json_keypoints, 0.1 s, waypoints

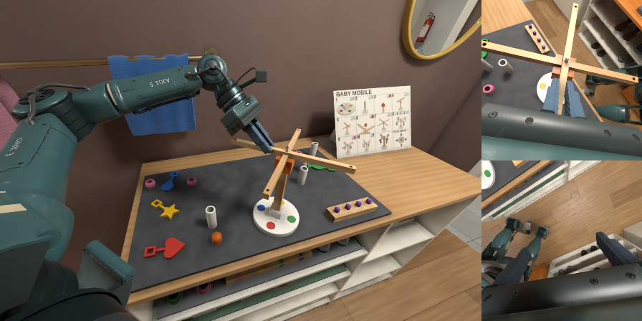R 399 -287 1200, 7 4 -100, 50 -86 0, 110. L 474 165 1095, 3 -69 -72, -100 -4 0, 11. Base. Head 28 36. Camera 106 41 1326, 72 38 -58, 47 -88 0
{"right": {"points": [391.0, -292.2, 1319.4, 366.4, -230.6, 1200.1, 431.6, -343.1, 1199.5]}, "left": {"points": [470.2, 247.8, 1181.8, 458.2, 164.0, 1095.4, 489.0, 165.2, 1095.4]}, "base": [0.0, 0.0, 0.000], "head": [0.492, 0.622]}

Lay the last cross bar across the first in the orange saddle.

{"right": {"points": [391.2, -292.9, 1318.9, 365.8, -231.6, 1199.6, 432.0, -343.5, 1198.9]}, "left": {"points": [469.4, 247.1, 1181.4, 449.7, 163.7, 1094.1, 497.5, 165.6, 1094.6]}, "base": [-0.1, -0.2, 0.000], "head": [0.489, 0.622]}
